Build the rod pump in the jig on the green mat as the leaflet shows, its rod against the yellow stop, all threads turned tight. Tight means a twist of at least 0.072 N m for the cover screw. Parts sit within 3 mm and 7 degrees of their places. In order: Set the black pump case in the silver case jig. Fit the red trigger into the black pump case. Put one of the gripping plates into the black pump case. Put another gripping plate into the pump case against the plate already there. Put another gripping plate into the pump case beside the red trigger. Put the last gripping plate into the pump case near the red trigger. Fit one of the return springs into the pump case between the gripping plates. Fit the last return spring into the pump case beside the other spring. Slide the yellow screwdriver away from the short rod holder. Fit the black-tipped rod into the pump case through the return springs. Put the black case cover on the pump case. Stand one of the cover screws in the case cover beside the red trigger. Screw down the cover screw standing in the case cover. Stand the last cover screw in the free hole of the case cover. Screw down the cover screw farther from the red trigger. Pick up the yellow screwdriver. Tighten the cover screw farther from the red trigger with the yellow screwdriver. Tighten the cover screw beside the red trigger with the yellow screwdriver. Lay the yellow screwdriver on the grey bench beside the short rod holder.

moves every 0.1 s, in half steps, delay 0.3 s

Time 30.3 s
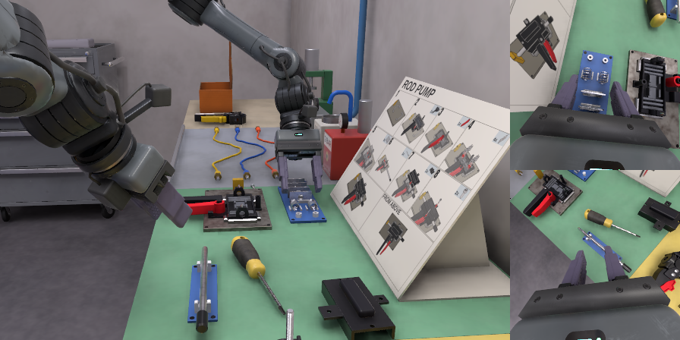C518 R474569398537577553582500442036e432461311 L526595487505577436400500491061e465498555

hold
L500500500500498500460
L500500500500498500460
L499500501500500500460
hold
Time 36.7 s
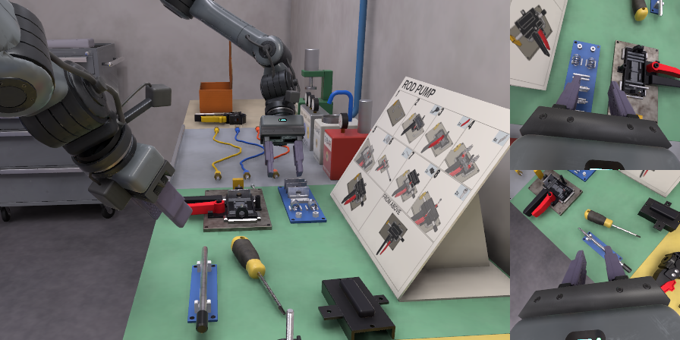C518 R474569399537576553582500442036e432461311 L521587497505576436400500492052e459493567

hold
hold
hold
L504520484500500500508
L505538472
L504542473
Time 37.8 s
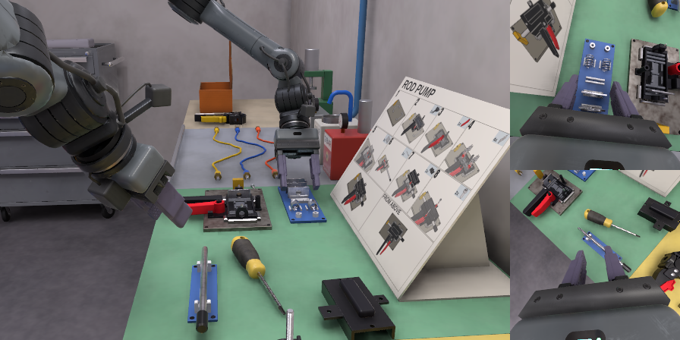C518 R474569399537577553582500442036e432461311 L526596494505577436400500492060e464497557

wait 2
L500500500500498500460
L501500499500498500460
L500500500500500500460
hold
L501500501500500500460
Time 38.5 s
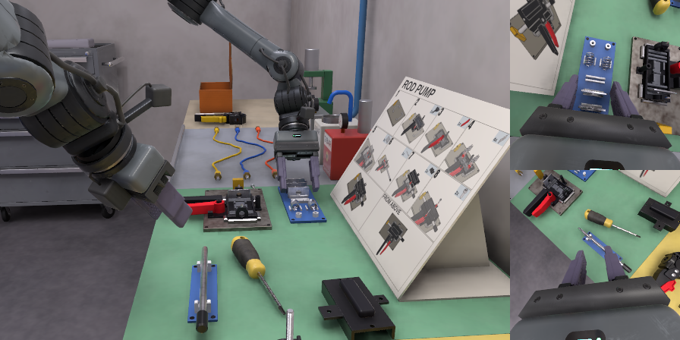C518 R474569399537576553582500442036e432461311 L526596494505577436400500491060e464497558

L500500500500500500490
L500500500500500500490
L500500500500500500490
hold
hold
hold
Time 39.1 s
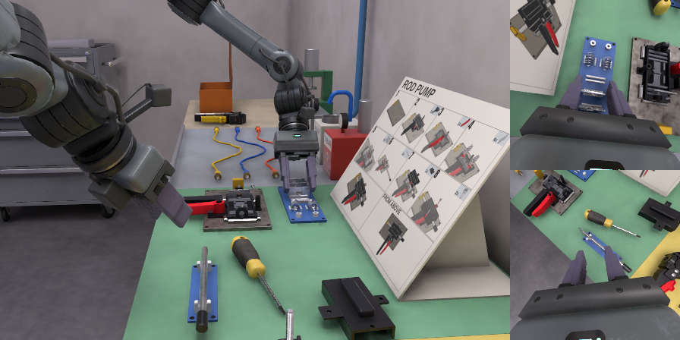C518 R474569399537576553582500442036e432461311 L526596494505577436400500491046e464497558

hold
L496472499
L486448495
L457456487
L426476476
L407486467
L407490467
L411490468
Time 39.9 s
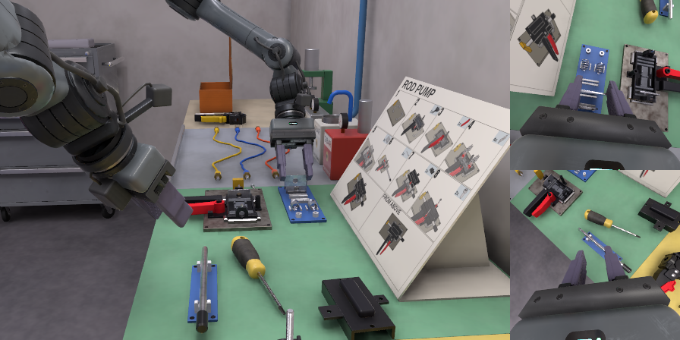C518 R474569399537576553582500442036e432461311 L519588492506577436400500491046e457495568

L421496472
L447516483
L477534492
L494530497
L499514499
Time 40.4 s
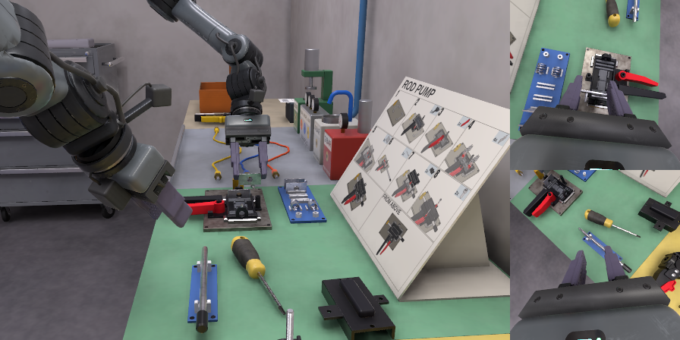C518 R474569399537576553582500442036e432461311 L495586484505577436400500491046e446496576

L500506500
L500502500
hold
hold
hold
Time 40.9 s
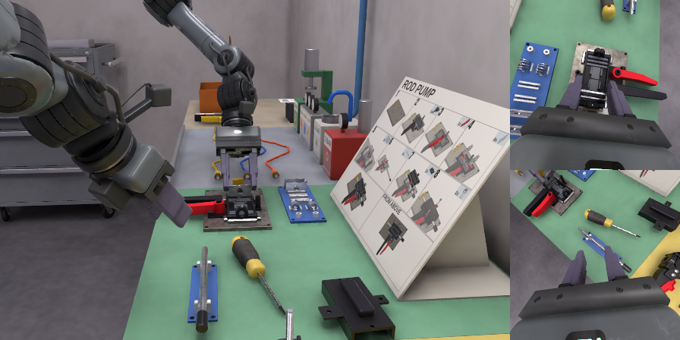C518 R474569399537576553582500442036e432461311 L494591484505577436400500491046e446498574

L499500501499500510500
L499502501499502518500
L503504500499502516500
L503508500499502510500
L500508500499500507500
L504504501500500500500
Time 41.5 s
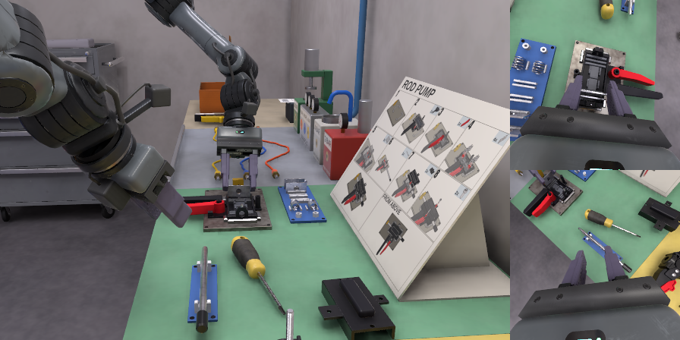C518 R474569399537576553582500442036e432461311 L494591484499576436401492492046e449498572

L503502500501500490500
L497504500501500484500
L494508500501500484500
L497508500503500489500
L499504499501500493500
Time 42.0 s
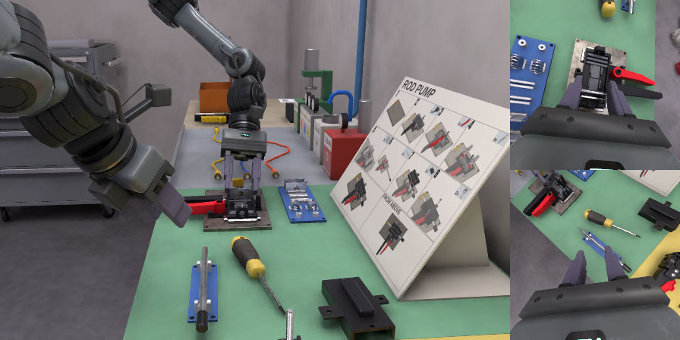C518 R474569399537576553582500442036e432461311 L494593484499576436401493492046e448499572

L500502500
hold
hold
L500500500500500500510
L500500500500500500506
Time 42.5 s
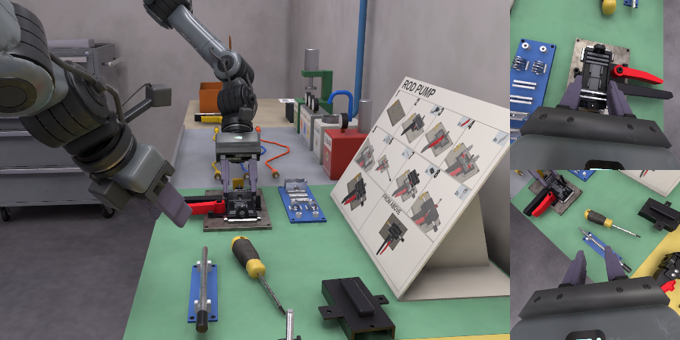C518 R474569399537576553582500442036e432461311 L494594484505577436400500492046e446499573

hold
hold
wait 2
L501488501
L506466506
L523460519
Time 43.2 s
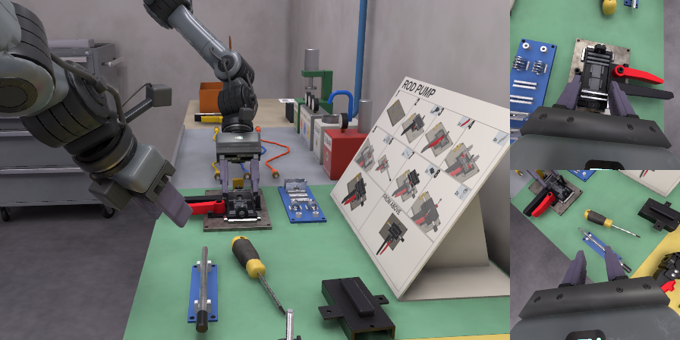C518 R474569399537576553582500442036e432461311 L494594484505577436400500492052e446499573

L549476536
L563492544
L566498546
L566498549
L568498551
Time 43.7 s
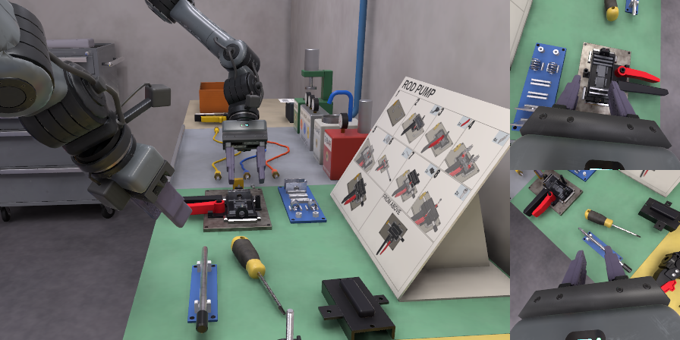C518 R474569399537576553582500442036e432461311 L501588489505577436400500492052e449495575

L566498546500498500500
L561498544
L545498534
L526498519
L510500507
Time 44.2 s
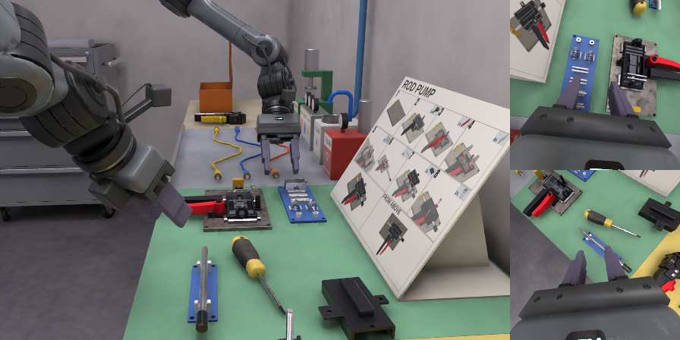C518 R474569399537576553582500442036e432461311 L519587502505576436400500492052e458492569

hold
hold
hold
L502522483500500500508
L503540470
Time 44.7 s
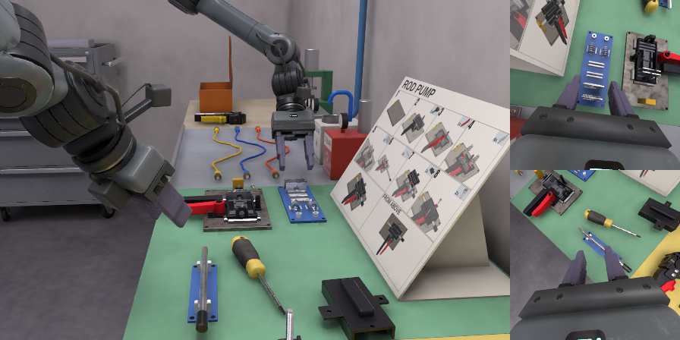C518 R474569399537576553582500442036e432461311 L525587506505577436400500492052e460491568

L502542474
L504532490
L501518501
L499506501
hold
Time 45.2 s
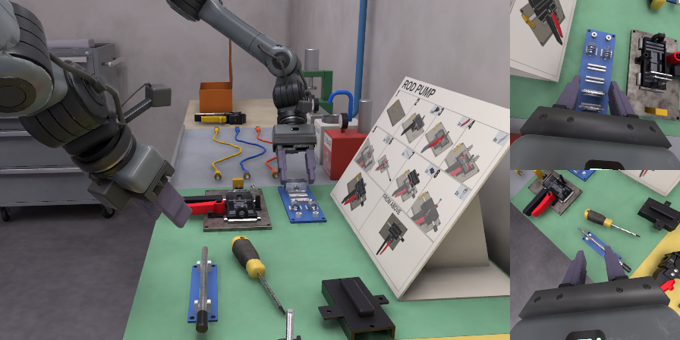C518 R474569399537577553582500442036e432461311 L525595501505576436400500492060e463496561

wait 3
L500500500500500500460
L500500500500500500460
L500500500500500500460
hold
L500500500500500500460
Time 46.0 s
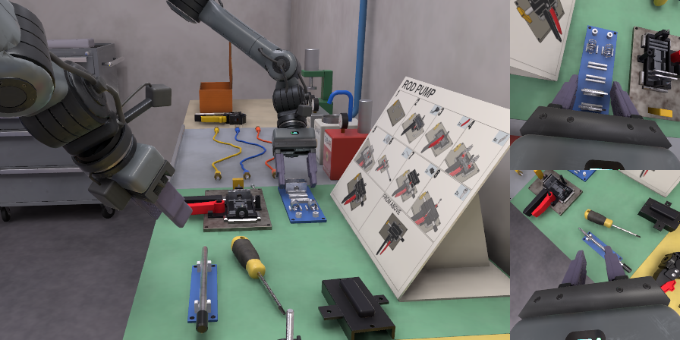C518 R474569399537576553582500442036e432461311 L525596501505577436400500492060e463496560

L500500500500500500490
L500500500500500500490
L500500500500500500490
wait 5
L497472494
L490448488
L471454464
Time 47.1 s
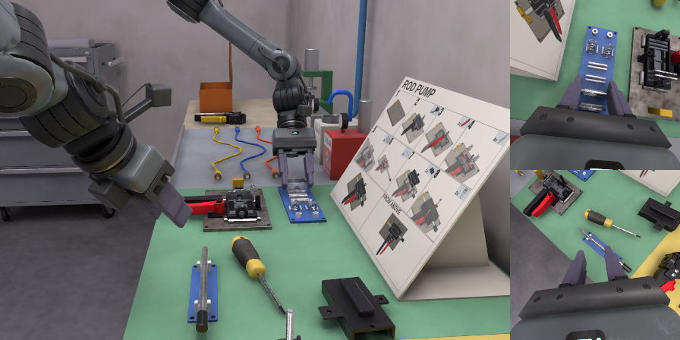C518 R474569399537576553582500442036e432461311 L525596501505577436400500492046e463496560

L449478440
L436490422
L434490421
L436490425
L436490425
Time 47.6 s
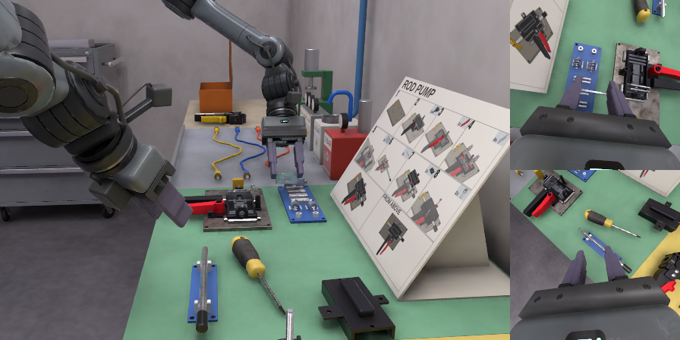C518 R474569399537577553582500442036e432461311 L515587489506577436400500492046e456495568

L437494424
L443500432
L464518457
L484534482
L496528496
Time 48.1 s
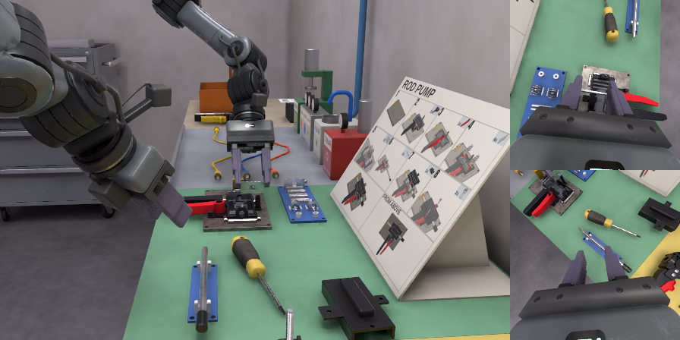C518 R474569399537577553582500442036e432461311 L497585469506577436400500492046e452500568

L499514499
L501506501
hold
hold
hold
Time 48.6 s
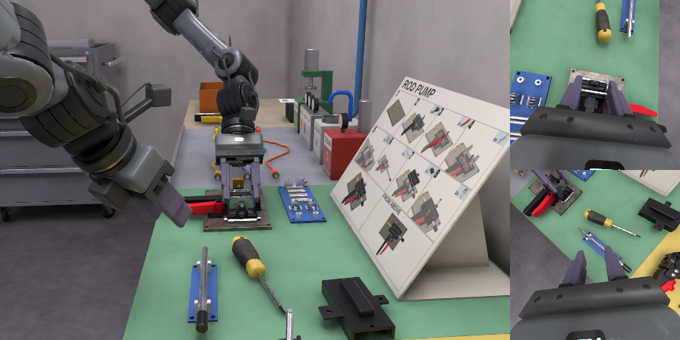C518 R474569399537576553582500442036e432461311 L495591467506576436400500492046e451503565

hold
L501500501499500510500
L500504503499500518500
L501506501499500516500
L500508500497500511500
L501506501
L506504500
